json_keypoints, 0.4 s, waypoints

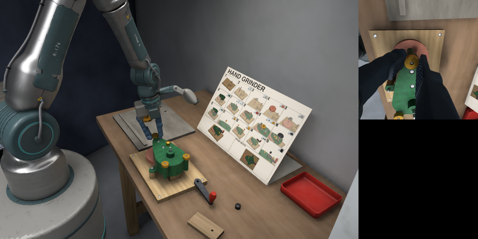R 462 -45 110, 11 -9 -99, 76 -63 14, 23. Base. Camera -213 -674 759, 66 52 -54, 62 -78 1
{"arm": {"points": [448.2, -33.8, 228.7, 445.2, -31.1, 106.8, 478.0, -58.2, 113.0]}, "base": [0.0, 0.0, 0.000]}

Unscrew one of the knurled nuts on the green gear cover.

{"arm": {"points": [447.4, -37.1, 229.6, 449.4, -37.3, 108.7, 479.1, -41.4, 112.9]}, "base": [0.1, -0.2, 0.000]}
